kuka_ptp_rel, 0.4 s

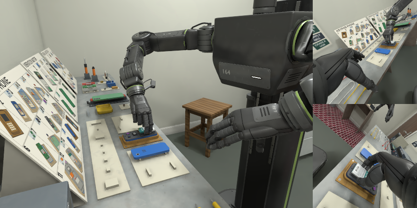R joints 88 62 -108 119 99 -39 -32, 415 -144 34, 0 2 -100, 19 98 2, 30, tips 14 18 105, 20 60 105, 5 60 105, -9 35 48, -18 35 44. L joints 116 88 -125 131 111 -34 -7, 388 200 136, -9 -41 -91, -76 62 -21, 81, tips 13 10 103, 18 -89 104, 3 -90 105, -11 -90 102, -24 -88 86. Torso joints 658. Base. Camera 704 434 353, -47 -81 -34, -86 51 -3

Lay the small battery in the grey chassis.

R: PTP_REL {A1 -0.23, A2 -0.14, A3 -0.04, A4 -0.14, A5 -0.17, A6 0.19, A7 0.00}
R: GRIP(15.5)
R: SET_thumb({thumb_x -1.1, thumb_y 0.0, thumb_z -0.7})
